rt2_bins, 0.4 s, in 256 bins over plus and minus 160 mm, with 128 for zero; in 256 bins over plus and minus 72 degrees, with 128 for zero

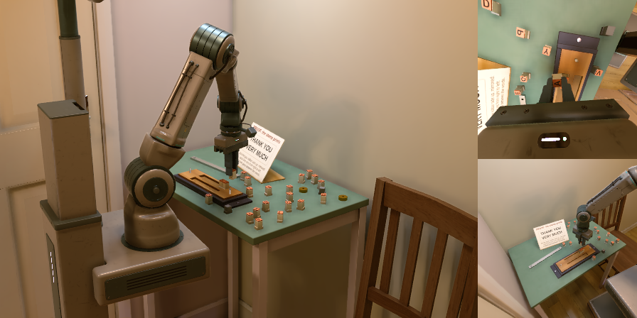R 414 226 79, 0 -1 -100, -92 -38 0, 15. Base. Camera -496 -1549 843, 44 83 -34, 88 -47 0

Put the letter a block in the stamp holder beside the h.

0 110 157 126 128 127 106 227 128 128 128
